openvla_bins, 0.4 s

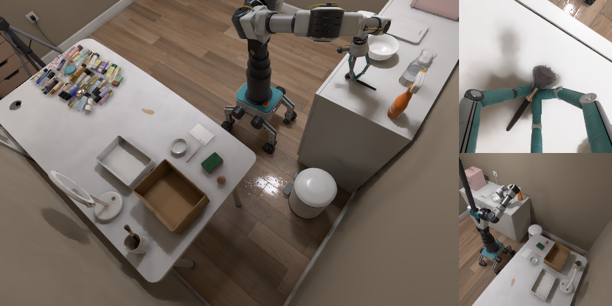R 639 -387 1270, 28 55 79, 62 -73 29, 7, tips 0 -14 199, 4 6 198, -6 6 198. Base. Camera 1048, -11 -44 -89

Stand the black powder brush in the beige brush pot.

125 115 103 128 128 128 0 128 129 128 130 127 129 128 126 127 128 128 128
